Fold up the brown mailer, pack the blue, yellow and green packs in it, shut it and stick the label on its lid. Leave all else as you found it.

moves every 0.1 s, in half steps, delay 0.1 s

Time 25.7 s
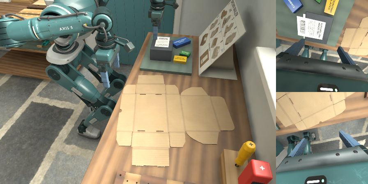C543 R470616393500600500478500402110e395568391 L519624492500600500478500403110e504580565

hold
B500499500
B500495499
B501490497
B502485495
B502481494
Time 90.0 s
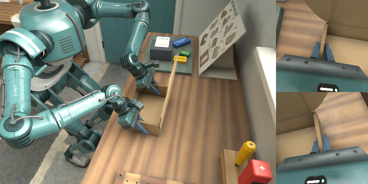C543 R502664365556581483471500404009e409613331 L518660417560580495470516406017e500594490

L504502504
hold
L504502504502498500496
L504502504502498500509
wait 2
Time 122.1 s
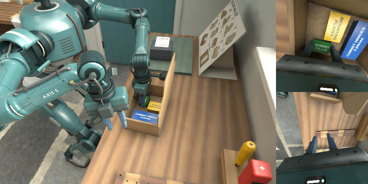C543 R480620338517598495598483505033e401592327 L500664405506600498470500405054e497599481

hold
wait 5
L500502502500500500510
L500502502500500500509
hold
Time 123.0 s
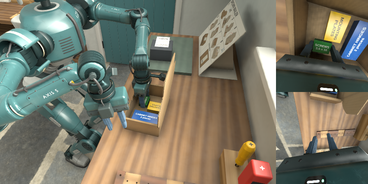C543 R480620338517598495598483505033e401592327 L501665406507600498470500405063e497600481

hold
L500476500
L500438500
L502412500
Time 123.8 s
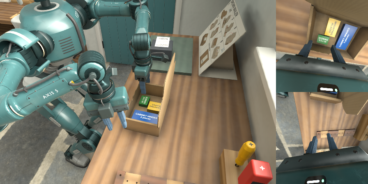C543 R480620337517598495598483505033e401592327 L503639409506600498483499401063e497587485

L532440551499434508500
R517498508504504504500 L534440554499430510482
R544494519513514507500 L535440558499430510500
R565490527519520510500e577482525 L538444554501430508492
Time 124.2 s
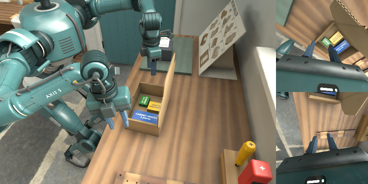C543 R483620339516599498599484502033e403592328 L509627419500600499528499404045e499582493

R572488528521520510500 L542448548501430508500
R572488528519522510500 L550456529499432506496
R572490530519522510500 L563468503496432504500
R572488530521520510500 L570480480494430505500
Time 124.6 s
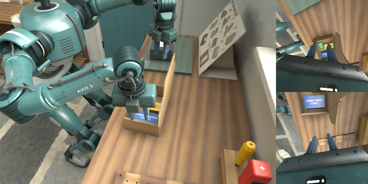C543 R500617346508599513598495482033e425588337 L522616427495600496577501437033e499577498

R572488528521522508500 L577484467493430505500
R555492520515518506500 L561490471494446503500
R525498509 L529496487
L506500495500496498500
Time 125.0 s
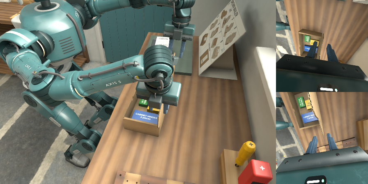C543 R512615350505597524595502470033e438585347 L534614421494599491595503470033e496577488

R500500500500500498500 L500500498500500498500
R500500500
hold
hold
R500516502 L500518498
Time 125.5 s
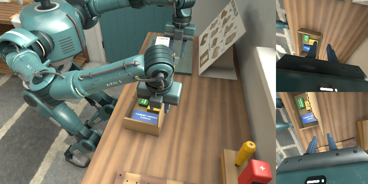C543 R512615350506597524595502470033e437586346 L533614421495599490595502470033e496577488

R501534506500500500492 L498536496500500500492
R503542508 L498544496
R503540510500500500490 L498540496500500500491
R501538510 L498540498
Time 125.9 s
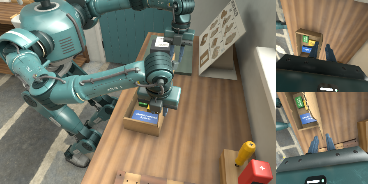C543 R512621351506597524595502470025e437589345 L533620420495599490595502470025e497580489

R501536508 L498538498
R501522506 L498524498
hold
R500500500
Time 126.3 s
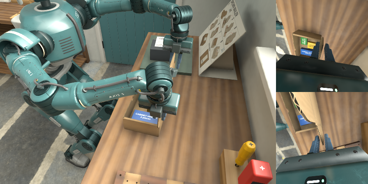C543 R512628353506597524596502470018e436593344 L533627420495599490595502470018e498583490

R500500500500500500482 L500498500500502500482
hold
R500500500 L500500500500500500500
hold
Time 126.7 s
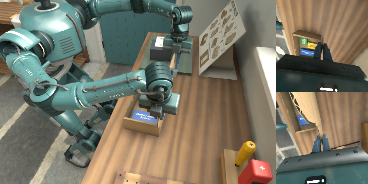C543 R512628353506597523596502470003e436593344 L533627420495599491595502469004e498583490

hold
hold
R492500503500526500500e480496484 L492500501500474500500e502490514
R485500508500552500500 L482500502502448500500
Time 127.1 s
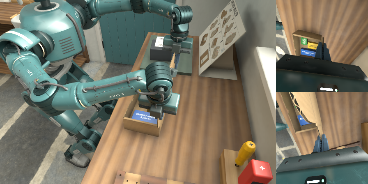C543 R512628353506597523595502468002e436593344 L532627420495599490596502472002e498583490

R479500510500560500500 L478500501500438498500
R481500512500560500500 L478500499500438498500
R482500516500562498500 L477500497500438498500
R482500518500562498500 L477502495500438496500
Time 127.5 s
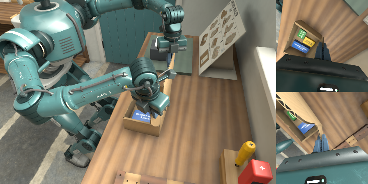C543 R508628355517597517571500430002e427594337 L528627420501599490599500517002e499580495

R484502520500562498500e472494485 L477502493500438496500
R488502519500562496500 L479502490498438496500
R488502521502560496500 L481502488497438494500
R490502521502560496500 L482502486497440494500
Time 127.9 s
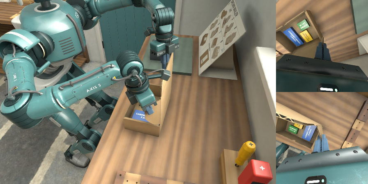C543 R505629360526596506531498405002e421593334 L523627419509599490580498560002e499578497

R493504523501560494500 L482504486495440494500e493478489
R493504523503560492500 L484504484493438493500e492480487
R495504523503560492500 L484504484493438493500
R499506522503556490500 L488506487493444491500
